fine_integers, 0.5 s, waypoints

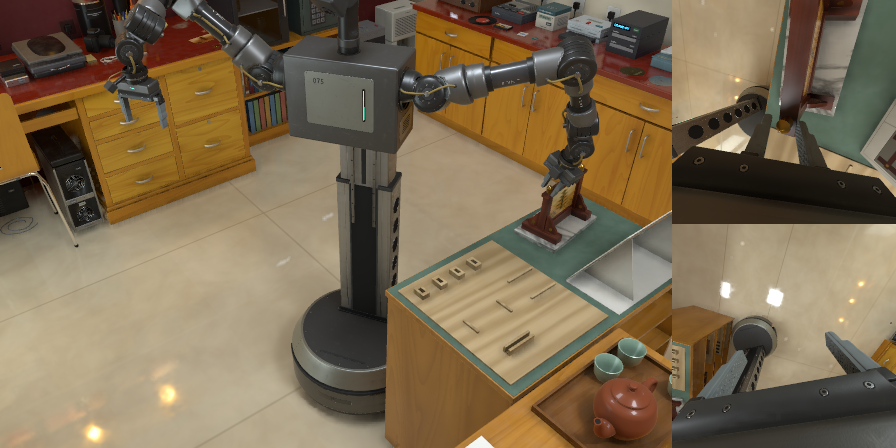R 421 -472 544, 0 0 -100, 0 -100 0, 110. L -142 615 208, -18 -29 -94, 50 80 -34, 34. Base. Camera 1673 660 1332, -74 -33 -59, -38 92 -3
42055,-47192,54362,-31415,5,1,11000,-14232,61462,20840,-8267,-28930,5089,3372,0,0,0

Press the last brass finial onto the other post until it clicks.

42067,-47189,54356,-31413,12,-4,11000,-14262,61380,21215,-222,-30128,3007,3371,3,1,-5
